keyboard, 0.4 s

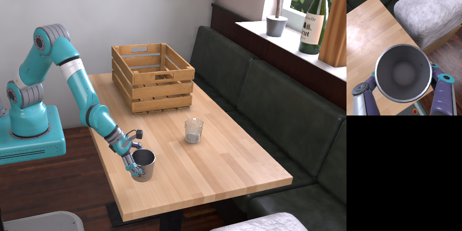R -57 727 1012, 65 76 1, -15 15 -98, 68, tips 0 -43 122, 10 39 123, -10 40 123. Camera 1600, 3 47 88, 100 -6 0

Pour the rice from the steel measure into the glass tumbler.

> a9 f20 s15 k7 q2 l3 x15
